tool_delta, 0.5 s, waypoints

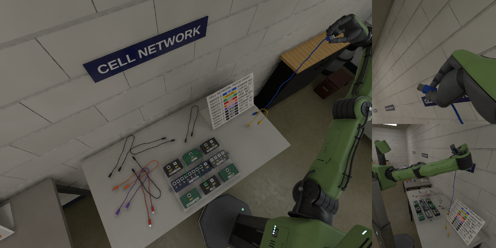R 506 408 525, -87 17 -47, -47 -56 68, 2, tips 17 34 124, 16 58 125, 7 45 63, -10 43 56. Base. Camera 2116, 2 91 42, 100 -2 0

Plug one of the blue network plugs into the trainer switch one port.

R575547486479491489498t502529487i506471485m500500500r500500500 B500500500
